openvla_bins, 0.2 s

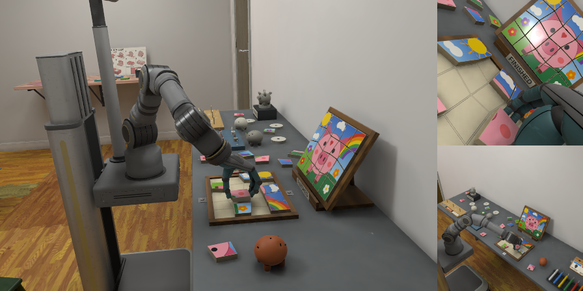R 55 116 822, 5 94 34, 98 -11 17, 42, tips 14 10 104, 20 65 106, 6 64 105. Base. Camera 420, -5 -94 -33

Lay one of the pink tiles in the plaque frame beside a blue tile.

128 133 130 128 128 128 85 128 128 128 128 128 128 128 128 128 128 128 128
